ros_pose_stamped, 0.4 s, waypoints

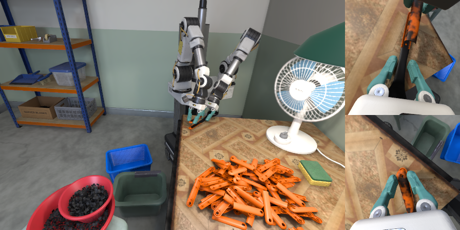R 374 -276 750, 15 -34 -93, -92 -38 0, 19. L 331 -170 718, 27 -62 -73, -92 -39 -1, 21. Camera 1040 -693 1215, -79 36 -49, 41 91 2
right_pose: {position: {x: 0.3736, y: -0.2764, z: 0.7501}, orientation: {x: 0.816, y: -0.545, z: 0.159, w: 0.105}}
right_gripper: {position: 0.0188}
left_pose: {position: {x: 0.3306, y: -0.1697, z: 0.7178}, orientation: {x: 0.775, y: -0.516, z: 0.307, w: 0.198}}
left_gripper: {position: 0.0214}

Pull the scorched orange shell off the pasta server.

right_pose: {position: {x: 0.3751, y: -0.2770, z: 0.7540}, orientation: {x: 0.816, y: -0.546, z: 0.158, w: 0.106}}
right_gripper: {position: 0.0000}
left_pose: {position: {x: 0.3292, y: -0.1685, z: 0.7073}, orientation: {x: 0.778, y: -0.517, z: 0.299, w: 0.196}}
left_gripper: {position: 0.0000}
